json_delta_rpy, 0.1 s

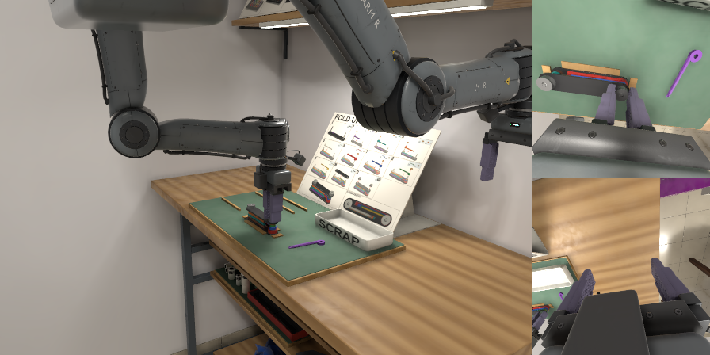R 636 -193 224, 0 0 -100, 0 -100 0, 94. L 369 236 63, -1 0 -100, -3 -100 0, 21. Base. Camera -161 -628 452, 49 83 -28, 86 -51 0

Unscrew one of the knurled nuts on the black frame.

{"left": {"position": {"x": 0.0, "y": 0.1, "z": 0.0}, "rotation": {"roll": -0.4, "pitch": 0.2, "yaw": 2.1}, "grip": 0.37}}
